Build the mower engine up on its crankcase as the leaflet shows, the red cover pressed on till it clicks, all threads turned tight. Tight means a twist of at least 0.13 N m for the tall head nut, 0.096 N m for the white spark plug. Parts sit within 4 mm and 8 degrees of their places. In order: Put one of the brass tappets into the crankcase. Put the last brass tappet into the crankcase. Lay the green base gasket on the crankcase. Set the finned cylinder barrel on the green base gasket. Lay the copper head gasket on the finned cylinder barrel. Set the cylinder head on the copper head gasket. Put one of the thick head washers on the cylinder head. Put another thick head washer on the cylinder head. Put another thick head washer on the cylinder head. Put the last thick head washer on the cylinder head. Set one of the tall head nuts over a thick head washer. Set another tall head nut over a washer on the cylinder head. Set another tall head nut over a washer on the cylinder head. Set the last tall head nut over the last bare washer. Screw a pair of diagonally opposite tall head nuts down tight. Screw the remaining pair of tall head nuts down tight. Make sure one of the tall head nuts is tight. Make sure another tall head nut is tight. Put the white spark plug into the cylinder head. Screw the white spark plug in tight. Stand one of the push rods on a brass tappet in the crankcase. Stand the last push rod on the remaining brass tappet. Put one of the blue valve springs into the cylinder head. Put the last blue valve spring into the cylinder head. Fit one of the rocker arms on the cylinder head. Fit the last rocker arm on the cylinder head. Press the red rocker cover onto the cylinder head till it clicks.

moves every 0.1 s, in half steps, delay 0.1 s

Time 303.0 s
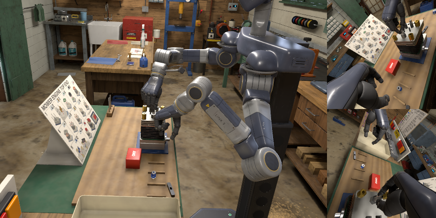C524 R498627535500600500445501417000t513537623i516556625m507544567r491540559l479539554e524589633 L511625475500600500583500445019t514476624i515428625m506456574r490460566l479461560e583623430

R503500503500590500500m500500497r499501498l500501498
R503500503500596500500e467482437
R504500502502602501500
R504500502502608501500m500501498r500501499l500501499e463486393
R504500502501606503500t504509497i502490496e471468390
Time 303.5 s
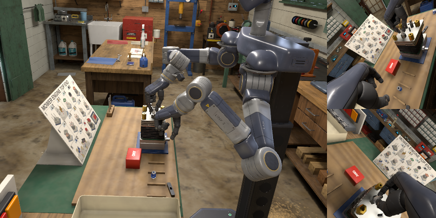C524 R498627535501600499400501495000t514536623i516556625m507544564r490541557l478541552e516586614 L511625475500600500583500445019t514476624i515428625m506456574r490460566l479461560e583623430

R504498502501570503500t501503499i500497499m500499500e484462429
R504498502502528501500t500499500i500501500m500499501r500499501l500499501e494468471
Rt501498500i500502500
Rt501497500i500503500
hold
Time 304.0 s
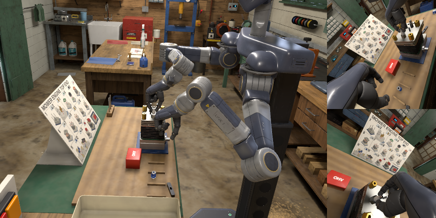C524 R498627535500600500403500526003t514533623i516559625m507544564r490540558l478540553e513579605 L511625475500600500583500445019t514476624i515428625m506456574r490460566l479461560e583624430

Rt500501500
R502500501499492502500t501500500i499502500m500500502r500500502l501500502
R502500501500450500500t501499501i499502500m500498504l501498503
R501500503500406500500m500500507r500501504l501498503e521498598
R502498505498392499500i500501500r500500504l501499503
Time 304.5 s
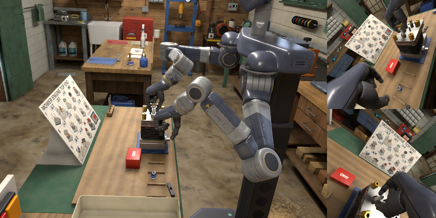C524 R498628535500600501402501479005t514532624i515562625m507543570r490541561l479538556e516579616 L511625474500600500583500445019t514476624i515428625m506456574r490460566l479461560e583624430

R504498506498392499500i500501500m500500503e539502603
R503496503497400501500m499500502r500500502l500500502e537496578
R502496501497412501500t501499500m499500502r500500502
R501498498497418501500r500500502l500500501
R500498500498418499500m500501502r500500502l500501501
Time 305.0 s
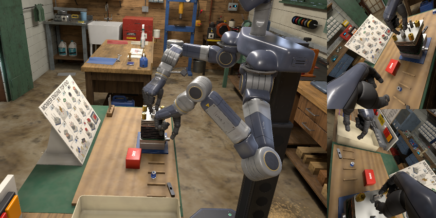C524 R498628535500600501453501411007t515531624i516563625m506543573r490540565l479538558e524582634 L511625475500600500583500445019t514476624i515428625m506456574r490460566l479461560e583623430

R501498503498420499500
R502498501497418501500
R502498501499410502500e484556453
R502498501500402500500t500502500i500499500
R502502501501394498500t500505500i501495500
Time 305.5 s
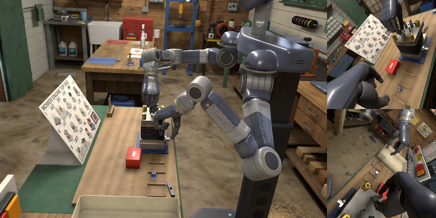C524 R498627535500600500527500404007t515531624i516562625m506544575r490540566l479539559e521593626 L511625475500600500583500445019t514476624i515428625m506456574r490460566l479461560e583623430

R502500501500388500500i500495500
R504498500500420500500i500497500
Rt500504498i500496498m500500499
R503498503501528503500t501511496i502490496m500500497r500500497l500500498
R502500505501580503500t501516494i503485494l501500497e523514570
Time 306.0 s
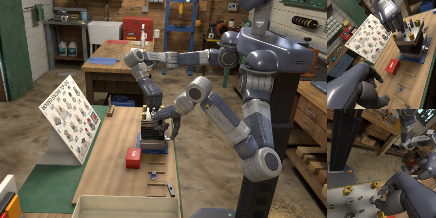C524 R498628534500600500567500426000t515536624i516557625m506544573r490540565l479539559e517593615 L511626474500600500583500445019t514476624i515428625m506456574r490460566l479461560e583623430

R502498505500604500500m500500497r500500497
R503498503500606500500m500500497r500500497l501501498e532504574
R501498503499600502500t504513496m500500497r500500497l501501498
R501498503499592502500t506513496m500500497r500500497l500500498e519476546
R501498503499588502500m500500497r500500497l500500498e509480524
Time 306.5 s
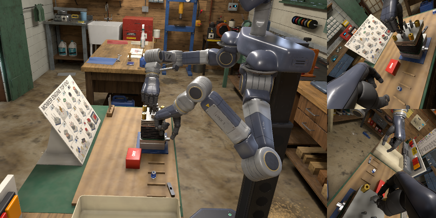C524 R498628535500600501471501404000t513538623i517557625m506544568r490540560l479540554e524592633 L511625475500600500583500445019t514476624i515428625m506456574r490460566l479461560e583623430

R502498501499588502500
R502500501500588500500t506514495i501487495m500500497r500501498l500501498
R504500502500586500500
R504498502500592500500t506514495m500500497r499501498
R502500501500600500500
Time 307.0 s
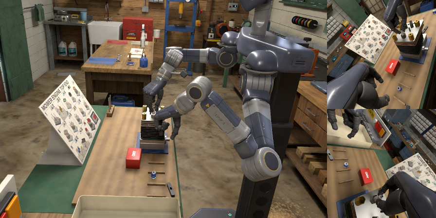C524 R498628535501600500409501459000t514537624i516557625m506544564r490541557l479541552e520588627 L511625475500600500583500445019t514476624i515428625m506456574r490460566l479461560e583623430

R502500501502606501500t506514495m500501498r499501499l500501499e462484399
R502500501502610501500t505513496i502488496r500501499e467472388
R502498501501582503500t502506498i501495498m500500501e480466418
R502498501502536501500t499500500i500501500m500499501r500499500l500499501e492468465
R501500503501474498500t500499500i499502500e503468528
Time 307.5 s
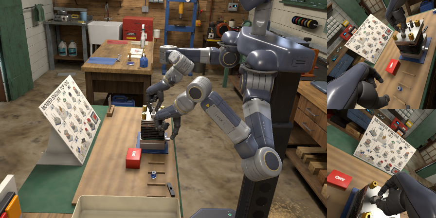C524 R498628534500600500402500522001t513535624i516558625m506545564r490541556l478541552e514581606 L511626474500600500583500445019t514476624i515428625m506456574r490460566l479461560e583623431

R503500503501418498500t501498500i499503500
R503500503500396500500
R503498503500394500500i500501500
R504498502498400499500t500498500i500501500m500500502r500500502l501500502e537516583
R503498499498408499500t501498500i500502500r500499506l501499504
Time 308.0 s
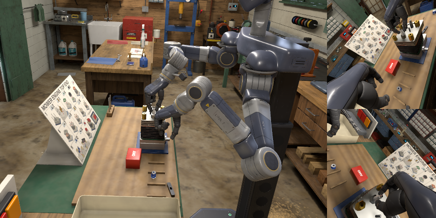C524 R498628535500600501419501441004t514533624i516560625m506544564r490541557l478541552e521582629 L511625475500600500583500445019t514476624i515428625m506456574r490460566l479461560e583623430

R502498501498414499500m500497504l500500503
R502498501498416499500m500498504r500500504l500500503
R500498500496416498500i499501501m500499504r500500502
R500498500496416498500r500500502l500500502
R502498501498410499500m500500502r500500502
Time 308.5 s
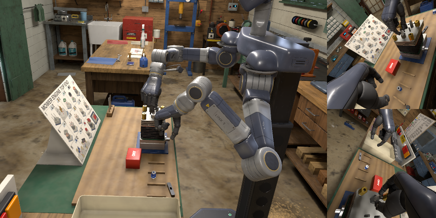C524 R498628535501600501495501400005t515532624i515563626m507542570r490540564l478540557e524589633 L511625475500600500583500445019t514476624i515428625m506456574r490460566l479461560e583623430

R502498501499402502500m500500502r500500502l500500501
R502500501499394502500t500503501i501494500m500501504l501499502
R502500501500388500500r500500501
R502498501500412500500t500504500e472482421
R504498502500460500500t500502499i500496498
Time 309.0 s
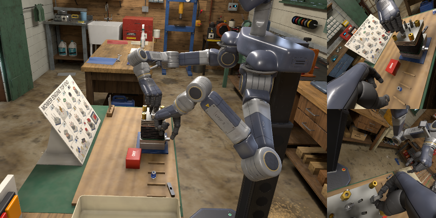C524 R498628535500600500572500430001t515535625i516558626m507543574r490540566l479539559e516591614 L511626474500600500583500445019t514476624i515428625m506456574r490460566l479461560e583623430

R503500503502518501500t500502500i500498500
R502500505502572501500t500502499i500497499e522514563
R502498505499600502500t501508498i501492498m500500499r500500499l500500499
R503500503499604502500t502513496i503486495m500500497r500500497l500500497e532500579
R501500503500602500500i502485494l501500497
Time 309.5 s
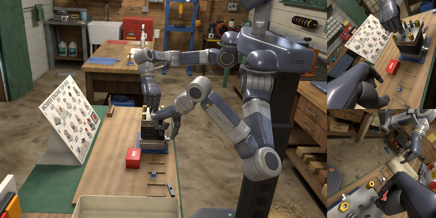C524 R498628535500600501519501402000t514537624i516557626m507543573r490540565l479539558e522592628 L511625475500600500583500445019t514476624i515428625m506456574r490460566l479461560e583624430

R502498501500596500500t503510497i502487495m500500497r500500497
R501500503499590502500t504508497i502489496m500500497r500500497l501501498
R501500503499586502500m500500497l501500498e502480510
R503498503499586502500i501490497m500500497r500500497l500500498
R504498502500588500500t504512496i501487495m500500497l500500498
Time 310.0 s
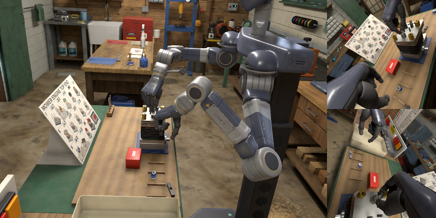C524 R498628535500600500431500427000t514537624i516557626m507543567r490540560l479540554e524586633 L511625475500600500583500445019t514476624i515428625m506456574r490460566l479461560e583623430

R502500501500592500500t504514496i502484494m500500497r500501497l500500498
R502500501500598500500t504513496m500500497l500501498e464480424
R501498503500604500500i502486495r500501498
R504500502502610501500t504512496i502487495m500501498r500501498l500501499e467480390
R504500502502590501500t502506498i501494498m500501500r500501500e478466404
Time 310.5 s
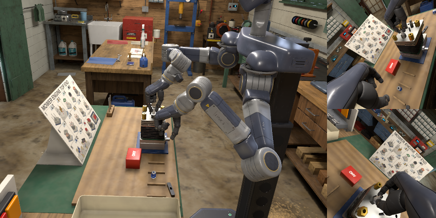C524 R498628535501600500400501506000t514537624i516556626m507544564r490541557l478541552e515582611 L511625475500600500583500445019t514476624i515428625m506456574r490460566l479461560e583623430

R504498502502546501500t500501500i501500500m500500501r500500501l500499501e491466452
R503498503500514500500t500499500i500502500r500499501l500499501
Rt501498500i500502500
Rt501496500i499503500
Ri499503500
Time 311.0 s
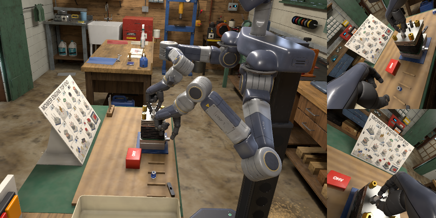C524 R498628535500600500404500526003t513534624i516559626m507544565r490540558l478540552e513577605 L511625475500600500583500445019t514476624i515428625m506456574r490460566l479461560e583623431

Ri499503500m500500502r500500502l501500502
Rt501499500m500501504r500500504
R502498501500492500500m500500504r500499504l500500504
R501500503500450500500t501500500m499501504r500500502e509488552
R503500503500406500500m499500502r500500502l500500503
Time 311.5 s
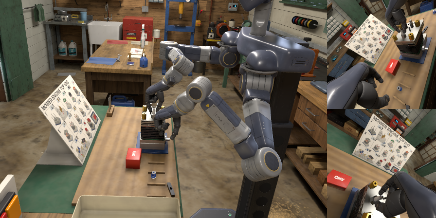C524 R498628535500600501400500500007t514531624i515562626m506545570r491540562l478540557e514576610 L511626474500600500583500445019t514476624i515428625m506456574r490460566l479461560e583624430

R504498506500390500500m500500502r500500502e533508612
R503498503498392499500m500500502l500500502e539500602
R502498501497402501500m500500502r500500502
R502496501497412501500m500500502e529512557
R503496499496416498500r499501502l501499501
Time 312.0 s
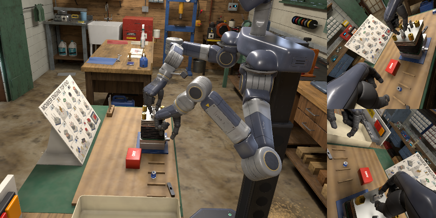C524 R498628535500600501434501425007t515531624i515562626m506544573r491540565l478540559e523577633 L511625475500600500583500445019t514476624i515428625m506456574r490460566l479461560e584623431

R500498500496418498500
R501498503497420501500m500499501
R502498501497418501500
R503498499500408500500e482566452
R502500501500398500500t500502500i500496500
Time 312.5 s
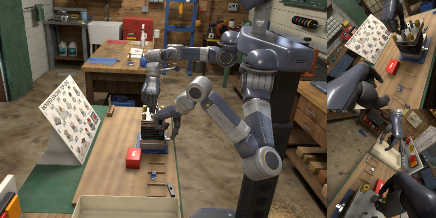C524 R498627535500600500509500400006t515531624i515562626m506543574r490540566l479539560e522590630 L511625475500600500583500445019t514476624i515428625m506456574r490460566l479461560e584623431

R502502501500390500500t501504500i501494500
R502498501500388500500t501504500
R504498502500424500500t500504500i500498499
R504498502500476500500t500502499i501494498r500500499l500500499
R503498503502536501500t501508497i502489496m500500497r500500497l500500498e508500530
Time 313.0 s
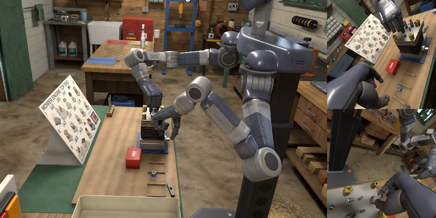C524 R498628535501600500574499433000t515535624i516557626m506543574r490540566l479539560e516592613 L511626474500600500583500445019t514476624i515428625m506456574r490460566l479461560e583623430

R502500505501584503500t501513495i503484494l501500497
R502500505499604502500t501514495m500500497r500500497e533510586
R500498504500606500500m500500497r500500497l501501497
R501498503500600500500t504513496m500500497r500500497
R501498503499592502500t506512496i502485494m500500497r500500497l500500498e518470543
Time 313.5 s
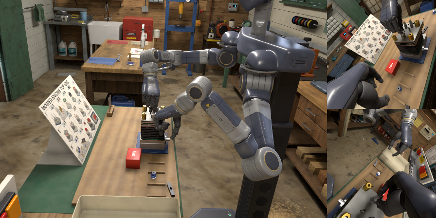C524 R498628535500600501494501400000t512537623i517556625m506543569r490540561l479540555e523592631 L511625475500600500583500445019t514476624i515428625m506456574r490460566l479461560e584623431

R501498503499588502500t506513496m500500497r500501497l500500498e509476524
R503498503499588502500
R503498503499588502500m500500497r500501497l500501498
R503500503500588500500
R503500503500594500500
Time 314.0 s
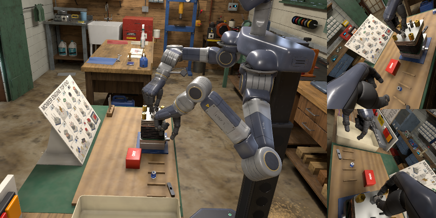C524 R498628535501600500423501437000t513537623i517556625m507544565r490541557l478540552e522586630 L511625475500600500583500445019t514476624i515428625m506456574r490460566l479461560e584623431

R504498502501600503500t506513495m500501498r500501499l500501499e462482415
R504498502501608503500e461480397
R504500502502612501500t505511496i501488495e467472388
R502498501502578501500t501505499i500495499m500500501e482464415
Rt499500500i500501500m500499501r500499500l500499501e493470466
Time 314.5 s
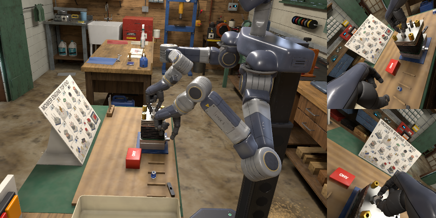C524 R498628535500600500403501524000t513536624i516556626m507544563r490542556l478541551e514580607 L511625474500600500583500445019t514476624i515428625m506456574r490460566l479461560e583623431

R503498503499470502500t500499500i501502500e506478531
R503500503500416500500t501498500i500503500
R503498503500394500500t501497500i500502500e531504606
R503498503500394500500
R502498501497402501500t500500499e536514580
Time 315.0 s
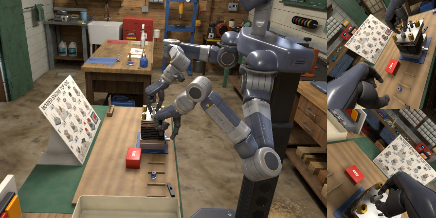C524 R498628535501600501411501455004t514533624i517560626m507544564r490541557l478540552e519578626 L511625475500600500583500445019t514476624i515428625m506456574r490460566l479461560e583623430

R503498499497410501500t500501500
R502498501497416501500i500501500m500500501r500500501
R499498502498420499500m500500502l501500501
R499498502498420499500t500499500r500500502
R502498501498418499500t501499501i499501500m500501504r500499504l500500502
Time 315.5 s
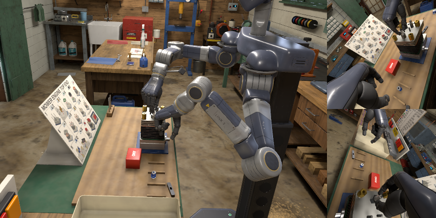C524 R498628535500600501478501402004t514533624i517561626m507544566r490541558l478540553e524585635 L511625475500600500583500445019t514476624i515428625m506456574r490460566l479461560e583623431

R502498501500414500500t501498501m500500504l501498503e486548463
R502498501500408500500i499501500m500500504r500498503l501499505e479556440
R502500501500400500500t501505500i500495500m500500506r500500505l501499505
R502500501500390500500t501505499i500495499m500500504l500500503
R503498499500404500500t500502500i500497500m500500503e470480416
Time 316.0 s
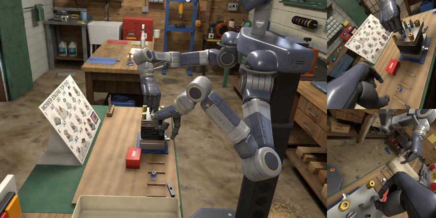C524 R498628535501600500565500424001t515535624i516559626m507544573r490540565l479539559e518594618 L511625475500600500583500445019t514476624i515428625m506456574r490460566l479461560e583623430

R504498500500450500500t500503499i501495499
R503498503499506502500t501509497i502490497m500500498r500501499l500501499
R502500505501562503500t501515495i502486494m500500497r500500497l501500497
R502500505502596501500t501515495i502486494m500500497l501500497e530514579
R502500505500606500500m500500497r500500497l501500497
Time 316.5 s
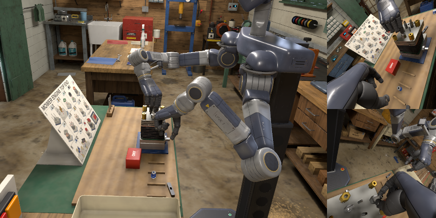C524 R498628535500600501541501409000t513537624i516556625m507544571r490540563l479539557e520594622 L511625475500600500583500445019t514476624i515428625m506456574r490460566l479461560e583623430

R501498503499604502500t504514496m500500497r500500497e530494569
R501498503499596502500t506513496m500500497r500500497l500500498
R501500503499590502500m500500497r500500497l500500498
R501500503499588502500e504486511
R501500503499588502500m500500497r499501498l500501498
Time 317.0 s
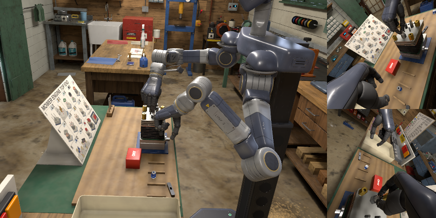C524 R498628535500600501447501415000t513537624i516556625m507544567r491540559l479539553e525591633 L511625475500600500583500445019t514476624i515428625m506456574r490460566l479461560e583623430

R504500502500586500500
R504500502500590500500t505514495m500500497r500501498
R502500501500596500500e465480431
R502500501500602500500m500501498r500501499l500501499
R502500501502610501500e465486389
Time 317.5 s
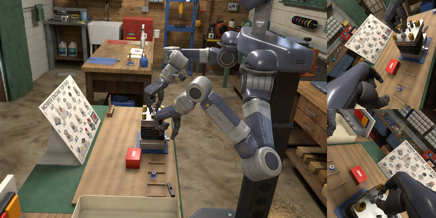C524 R498628535501600500402501480000t514537624i516556625m507544563r490541557l479541552e517587619 L511625475500600500583500445019t514476624i515428625m506456574r490460566l479461560e583623431

R504498502502598501500t503509497i501492497e474466398
R502498501502556501500t500502500i500499500m500499501l500499501e487462441
R502498501502518501500t500499500i500501500r500499500
R503498503t501498500i499503500e499488493
Rt502497500i500503500
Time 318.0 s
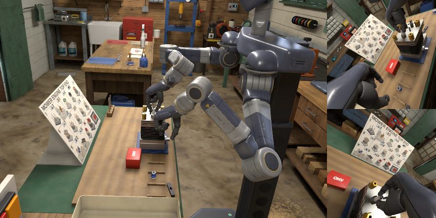C524 R498628535500600500403500526001t512535624i516558625m507544564r490541557l478540552e513581605 L511625475500600500583500445019t514476624i515428625m506456574r490460566l479461560e583624430

hold
Ri500501500r500500501
Rt501499500i500501500m500501504r500500504l501499502
R503500503500496500500t501499500i499502500m500499504r500499504l501499505
R503500503498460499500m500497505r500500506
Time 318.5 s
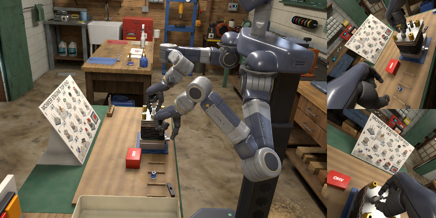C524 R498628535500600500403500525005t514532624i516561625m507544567r490540560l479539555e513580605 L511625475500600500583500445019t514476624i515428625m506456574r490460566l479461560e583624430

R503500503498414499500m499499506r500500504l500499503e519496592
R503498503500392500500r500501503l500500502
R503498503500390500500m499501504r500500502l500500502e537502603
R504498502497400501500r500500502e537498583
R502498501497410501500m500501502
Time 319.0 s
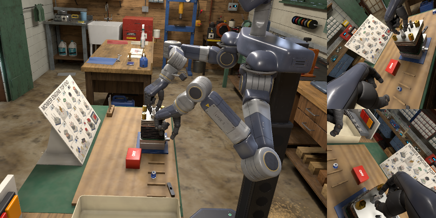C524 R498628535500600501421501439006t515532624i515562625m506543574r490540565l479539559e521580630 L511625475500600500583500445019t514476624i515428625m506456574r490460566l479461560e583624430

R500496500498416499500m500501501
R500496500498418499500
R502498501496420498500e505528504
R502500501498420499500
R502498501499412502500e486556458
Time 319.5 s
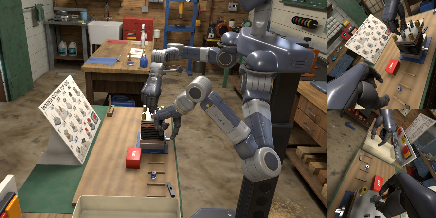C524 R498628535500600501487501401006t515532624i515562625m506544574r490540566l479539559e524587633 L511625475500600500583500445019t514476624i515428625m506456574r490460566l479461560e583624430

R502498501497402501500e479562435
R502500501498394499500t500505500i500496500
R502500501500388500500
R502498501502412501500i500496500
R504498502502460501500i500498499
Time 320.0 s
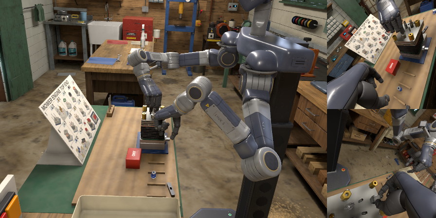C524 R498628535501600500572499430001t515536624i516559625m506544575r490540566l479539559e516593613 L511625475500600500583500445019t514476624i515428625m506456574r490460566l479461560e583624430

R503498503502518501500t501508497i501492497m500500498r500500498l500500499e502494514
R503500503501572503500t501514495i502487495m500500497r500500497l501500497
R502500505499600502500t502515494i502487495m500500497
R503498503500604500500t503514495m500500497r500500497l501501497e533506577
R502498501500602500500m500500497r500500497
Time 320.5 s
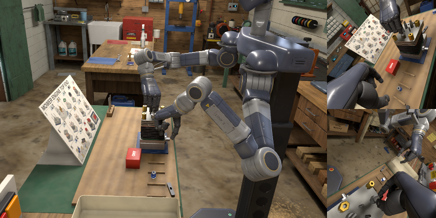C524 R498628535500600501519501402000t513538623i516557625m506544571r491540562l479539556e522595627 L511625475500600500583500445019t514476624i515428625m506456574r490460566l479461560e583623431

R502498501499596502500m500500497l500500498
R504498502499590502500t505513496m500500497r499500497l500500498
R504500502499586502500
R502500501499586502500m500500497r500501497l500501498
R502498501500586500500
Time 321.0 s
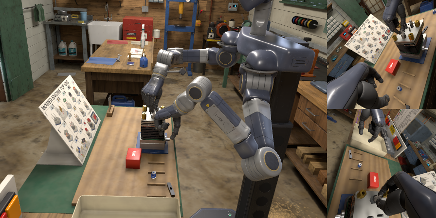C524 R498628535500600500437500422000t513538624i516557624m506544567r490540558l479540553e524589633 L511625475500600500583500445019t514476624i515428625m506456574r490460566l479461560e583623431

R502500501500592500500m500500497
R502500501502602501500t506513495m500500497r500501499l500501499
R502498501502608501500e461486398
R502500501502612501500i502489496m500501499e466476388
R503498499502586501500t502507498i501495498e477464410
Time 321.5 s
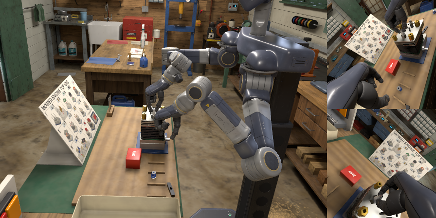C524 R498628535501600499400501508000t514537624i516556624m506545563r490542557l478541551e515586611 L511625475500600500583500445019t514476624i515428625m506456574r490460566l479461560e583624430

R503498499502542501500t500501500i500501500m500500501
R501498503502482501500t500499500i499502500e501470516
R501500503502424501500t501498500i499503500
R502500505500396500500
R503498503501392498500i500500501
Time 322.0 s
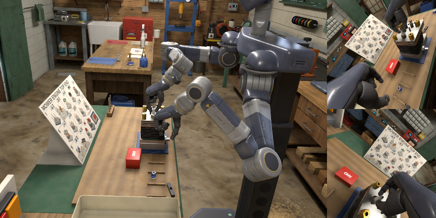C524 R498628535500600500402500478003t513534624i516560624m506545564r490542557l478541551e517581620 L511625475500600500583500445019t514476624i515428625m506456574r490460566l479461560e583623430

R504498502500398500500i500499500e537518587
R502498501497408501500t501498500i500501500m500498503r500499504l500500503
R502498501498414499500m500498504
R502498501498414499500r500499504
R500498500498416499500t501499500i500501500m500499503r500499504l501498503
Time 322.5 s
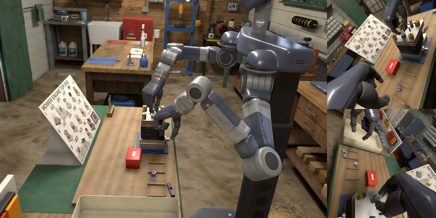C524 R498628535500600501462501407004t514532624i516561625m506543568r491540561l478541554e524586634 L511625475500600500583500445019t514476624i515428625m506456574r490460566l479461560e583623431

R500498500498416499500m500500502r500500504l501498503e497530488
R502498501498410499500t501499501m500500502l500500503
R502500501500404500500m500500502r500500502l500500502
R502500501500396500500t501504500i500497500m500501505r500500502l500499503
R502500501500388500500t501506500i500497501
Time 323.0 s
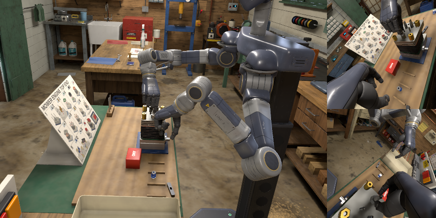C524 R498628535500600501541501409004t515532625i516561625m507542572r491540565l479539559e520592623 L511625475500600500583500445019t514476624i515428625m506456574r490460566l479461560e584623431

R504498502498408499500t500505500i500497501l500500501
R504498502500454500500t500501500i500499500
R504498502501510503500t500505498i500495498m500500499r500500499l500500499e502498510
R503500503501568503500t501511496i502490496m500500497r500500497l500500497
R502500505500600500500t501516494i502486494l501500497e530508584
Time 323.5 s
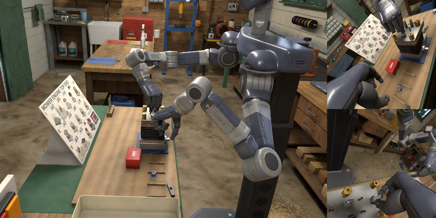C524 R498628535500600501557501418000t515537624i516557625m507543573r491540565l478539558e518593619 L511625474500600500583500445019t514476624i515428625m506456574r490460566l479461560e583624431

R503498503500604500500i502487495m500500497r499500497
R501498503500602500500t503514495m500500497r499500497l501501498
R502498501499596502500t505513495m500500497r500500497l501501498
R502498501499590502500m500500497r500500497l500500498
R502498501499586502500m500500497r500501497l500500498
